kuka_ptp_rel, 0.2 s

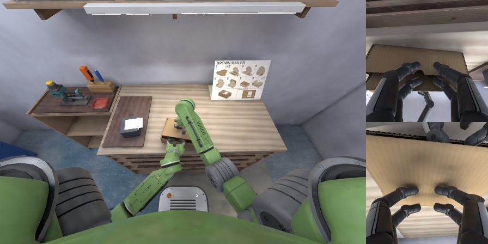R joints -27 -13 64 56 35 -120 -20, 504 -11 99, 21 -1 -98, 6 100 1, 28, tips 19 -22 133, 18 22 133, -18 20 131, -18 -20 131. L joints -46 -47 41 105 -8 -79 -22, 397 40 78, 70 -5 -71, 6 100 0, 25, tips 19 20 147, 18 -21 147, -18 -17 145, -18 21 147. Torso joints 735. Base. Head 0 57. Camera 95 1 774, 55 0 -84, 0 -100 0

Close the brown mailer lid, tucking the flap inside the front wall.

R: PTP_REL {A1 -0.04, A2 -0.07, A3 0.08, A4 0.05, A5 0.02, A6 -0.07, A7 0.07}
R: GRIP(31.0)
R: SET_thumb({thumb_x 0.0, thumb_y 1.4, thumb_z -1.4})
R: SET_index({index_x 0.0, index_y -1.0, index_z -2.1})
L: PTP_REL {A1 -2.51, A2 -2.48, A3 0.12, A4 2.19, A5 -0.84, A6 -1.42, A7 2.90}
L: GRIP(24.0)
L: SET_index({index_x 0.0, index_y 1.1, index_z -0.4})
L: SET_middle({middle_x 0.0, middle_y -1.0, middle_z 0.0})
L: SET_ring({ring_x 0.0, ring_y 0.0, ring_z -1.0})
